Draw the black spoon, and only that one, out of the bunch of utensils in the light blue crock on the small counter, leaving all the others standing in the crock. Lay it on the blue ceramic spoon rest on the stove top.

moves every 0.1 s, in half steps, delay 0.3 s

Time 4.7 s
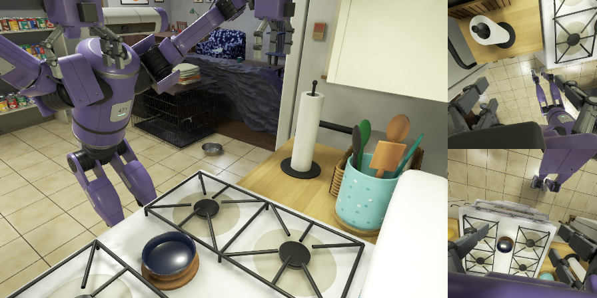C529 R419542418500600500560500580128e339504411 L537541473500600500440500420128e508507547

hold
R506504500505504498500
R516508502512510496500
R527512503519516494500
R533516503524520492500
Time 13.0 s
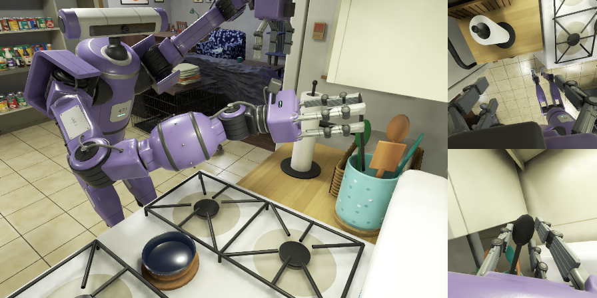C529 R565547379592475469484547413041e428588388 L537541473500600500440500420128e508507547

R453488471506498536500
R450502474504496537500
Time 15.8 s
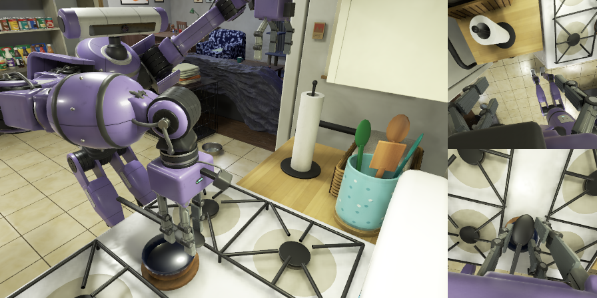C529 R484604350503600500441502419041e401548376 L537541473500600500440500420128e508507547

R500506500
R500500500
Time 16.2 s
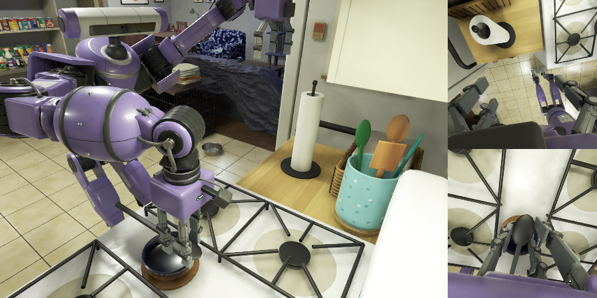C529 R483610350499600501440500420041e403550376 L537541473500600500440500420128e508507547

R500518500
R499534502
R499536502
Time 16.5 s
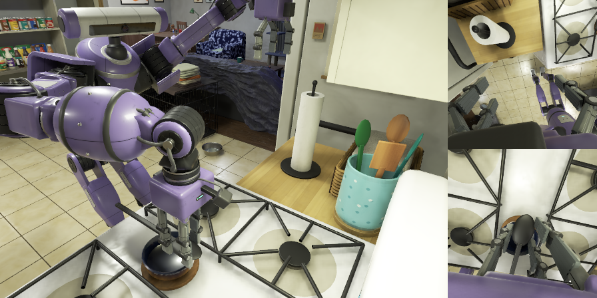C529 R483610350499600501440500420041e403550376 L537540473500600500440500420128e508507547

R498528499
R498522499
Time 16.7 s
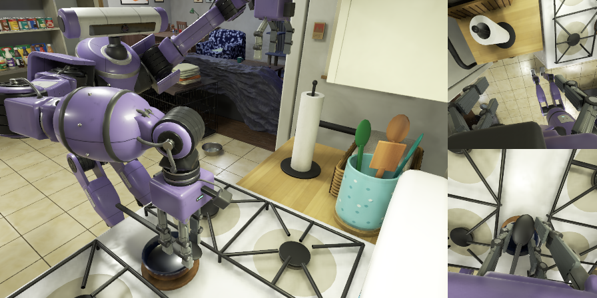C529 R483612350499600501440500420041e403551376 L537540473500600500440500420128e508507547

R500516500498500499534
R502508501
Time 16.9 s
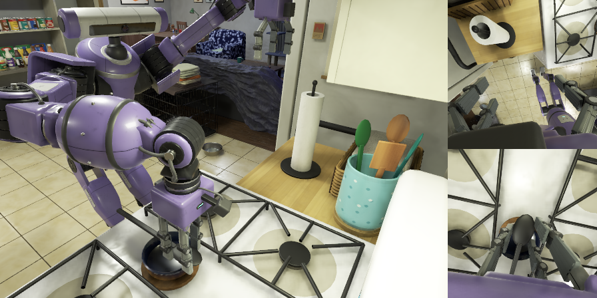C529 R483616350499600501440500420041e403552375 L537541473500600500440500420128e508507547

R500504500
hold
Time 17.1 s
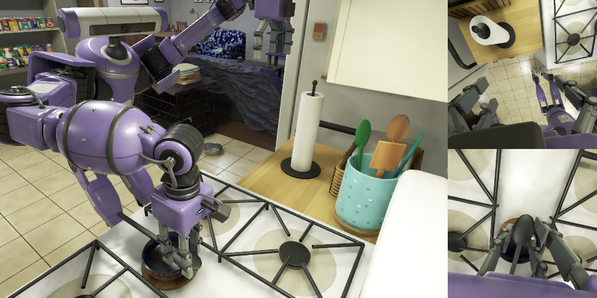C529 R482619350499600501440500420041e402554375 L537541473500600500440500420128e508507547

hold
hold
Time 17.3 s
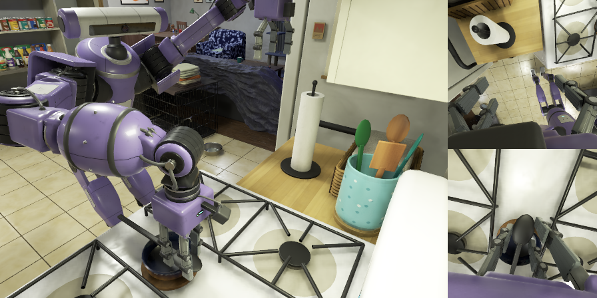C529 R482620350500600500440500420041e402554375 L537541473500600500440500420128e508507547

hold
hold
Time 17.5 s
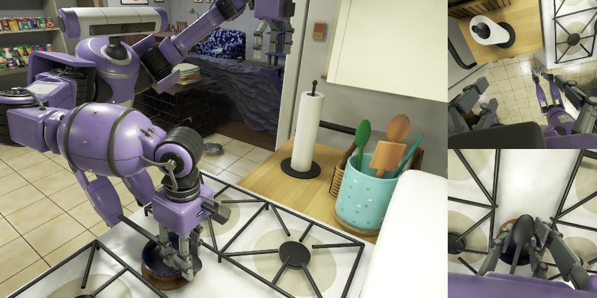C529 R482620350500600500440500420045e402554375 L537540473500600500440500420128e508507547

hold
R499476502502500501540
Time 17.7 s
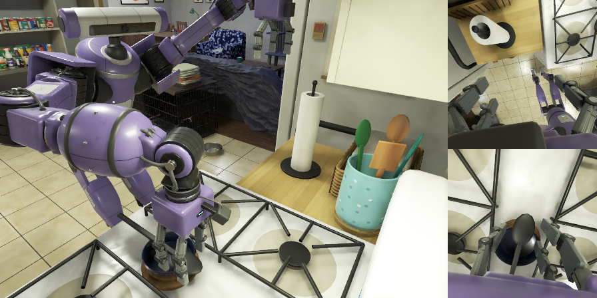C529 R482620350500600500440500420069e402554375 L537541473500600500440500420128e508507547

R497448501502498501540
R492428504500498500540e491466501
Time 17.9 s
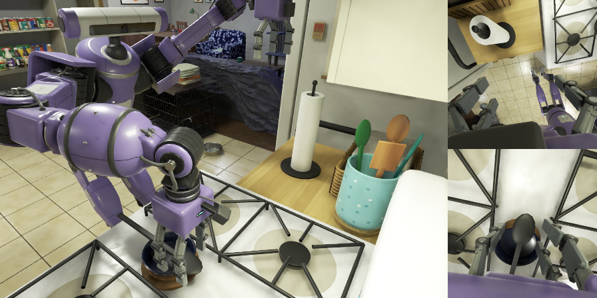C529 R482620350500600500440500420075e402554375 L537541473500600500440500420128e508507547

R486420510500500500540e486460504
R482418515500500500540e482464502
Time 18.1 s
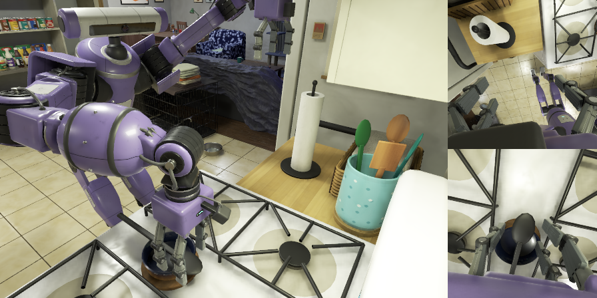C529 R482618350499600501440500420075e402554375 L537541473500600500440500420128e508507547

R479424516500500500524e480470502
R483434513e484468503
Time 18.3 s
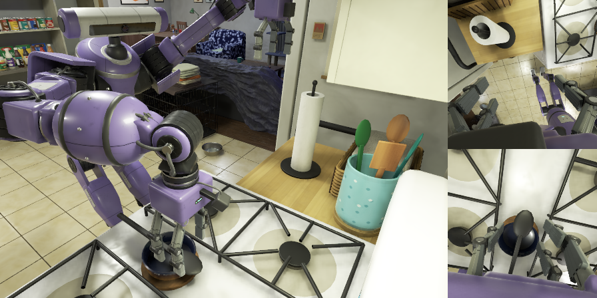C529 R482610350499600501441500419087e401550375 L537541473500600500440500420128e508507547

R484452509e489480502
R492474506
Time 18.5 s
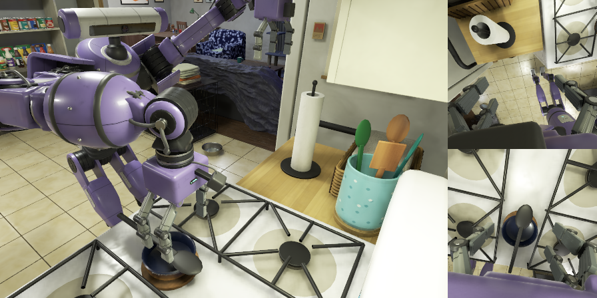C529 R479601352500600500441500420116e399546376 L537541473500600500440500420128e508507547

hold
R502500501
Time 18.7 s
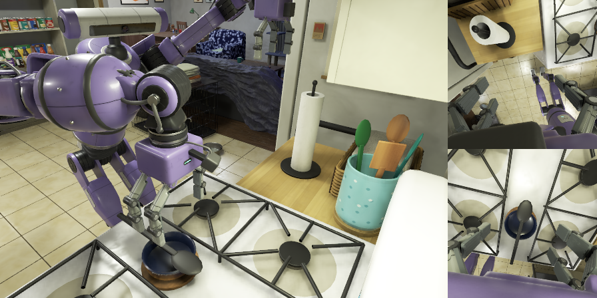C529 R477593354500600500441500420128e397542376 L537540473500600500440500420128e508507547

hold
hold
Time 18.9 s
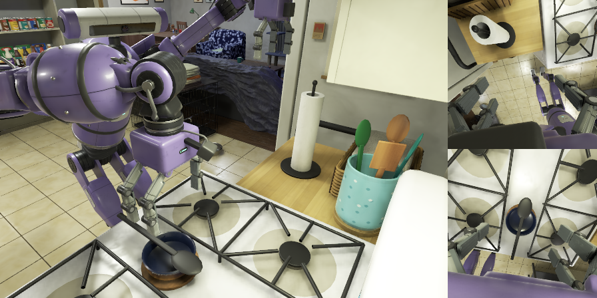C529 R476590354500600500441500420128e396541376 L536541473500600500440500420128e508507547

hold
hold
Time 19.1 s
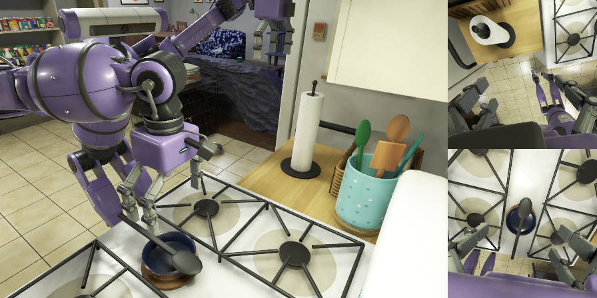C529 R476590354500600500441500420128e396541376 L537541473500600500440500420128e508507547

hold
hold
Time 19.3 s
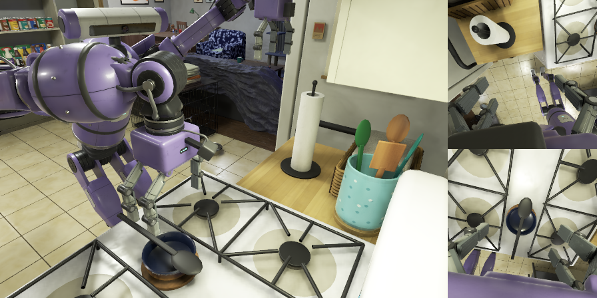C529 R476590354500600500441500420128e396541376 L537540473500600500440500420128e508507547

hold
hold
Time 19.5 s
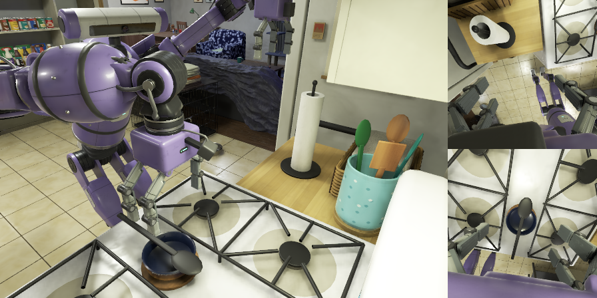C529 R476590354500600500441500420128e396541376 L537540473500600500440500420128e508507547

hold
hold
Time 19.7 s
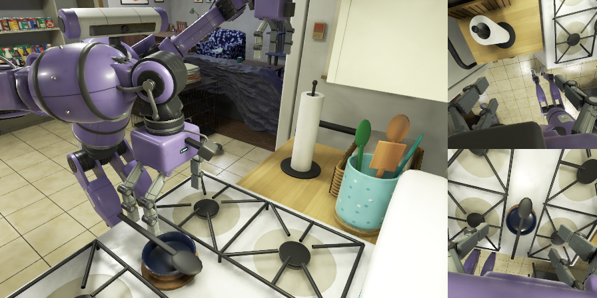C529 R476590354500600500441500420128e396541376 L537541473500600500440500420128e508507547

hold
hold
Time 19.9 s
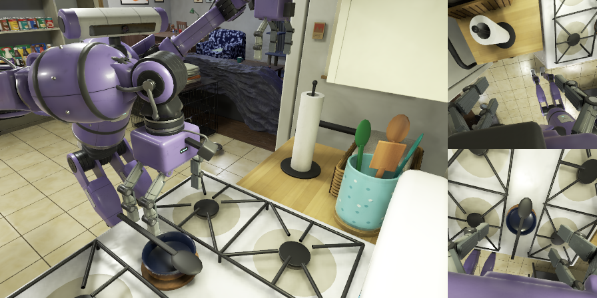C529 R476590354500600500441500420128e396541376 L537541473500600500440500420128e508507547

done
